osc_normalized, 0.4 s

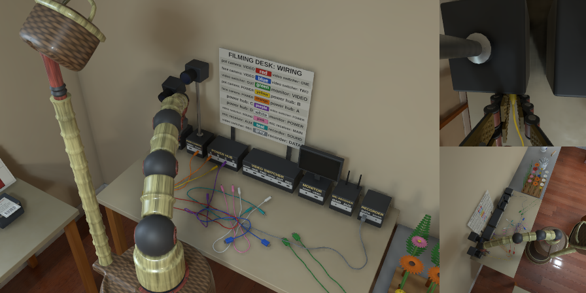R 740 478 914, 0 21 -98, 1 -98 -21, 11. Base. Camera -595 -626 2271, 66 41 -63, 52 -85 -1

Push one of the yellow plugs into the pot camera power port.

[0.000, 0.000, 0.004, 0.000, 0.000, 0.000, 0.64, 0.000, 0.000, 0.000]
